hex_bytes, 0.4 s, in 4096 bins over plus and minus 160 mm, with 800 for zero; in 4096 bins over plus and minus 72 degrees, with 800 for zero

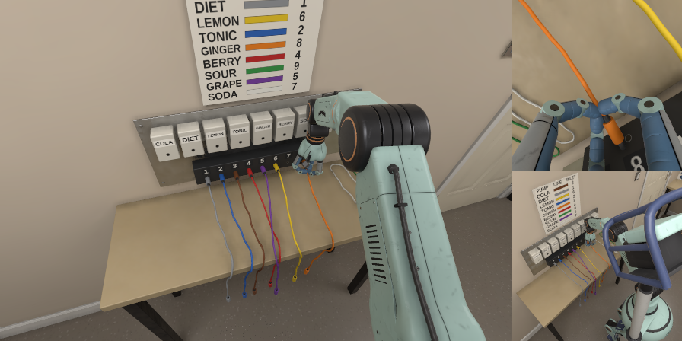R 190 608 619, 0 100 0, -57 0 82, 0, tips 0 -1 133, 11 4 132, -8 5 132. Base. Camera 1515, 0 69 72, 100 0 0

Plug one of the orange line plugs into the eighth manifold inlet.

7F88237DC79D7DF7FFE0A8008507A67A27D278A85C7CE77F800800800
